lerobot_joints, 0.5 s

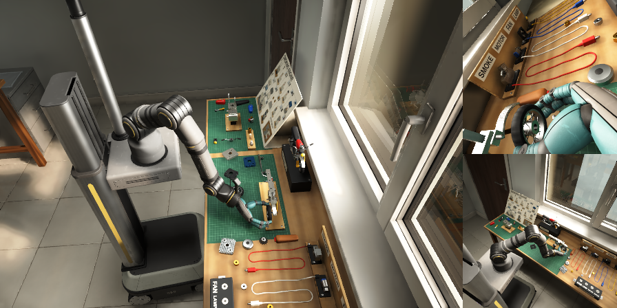R joints 51 51 6 116 -8 -49 100, 464 -337 55, 97 -2 -24, -12 -90 -42, 51, tips 14 9 104, 20 72 105, 5 72 105. Torso joints 527. Base. Camera 256 -1003 998, 10 72 -68, 98 -18 -5
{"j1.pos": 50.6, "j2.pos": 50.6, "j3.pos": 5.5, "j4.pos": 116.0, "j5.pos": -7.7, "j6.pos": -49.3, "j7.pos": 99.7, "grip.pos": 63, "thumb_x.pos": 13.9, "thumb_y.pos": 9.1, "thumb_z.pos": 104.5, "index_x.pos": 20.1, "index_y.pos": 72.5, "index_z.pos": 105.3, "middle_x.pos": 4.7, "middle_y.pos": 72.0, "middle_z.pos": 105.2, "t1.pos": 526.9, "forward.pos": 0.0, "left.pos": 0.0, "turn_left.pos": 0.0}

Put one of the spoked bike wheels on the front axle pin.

{"j1.pos": 50.2, "j2.pos": 50.6, "j3.pos": 5.7, "j4.pos": 116.1, "j5.pos": -7.0, "j6.pos": -49.4, "j7.pos": 99.3, "grip.pos": 45, "thumb_x.pos": 13.9, "thumb_y.pos": 30.1, "thumb_z.pos": 101.5, "index_x.pos": 19.5, "index_y.pos": 61.3, "index_z.pos": 104.7, "middle_x.pos": 4.3, "middle_y.pos": 62.0, "middle_z.pos": 103.3, "t1.pos": 526.9, "forward.pos": 0.1, "left.pos": -0.1, "turn_left.pos": 0.0}
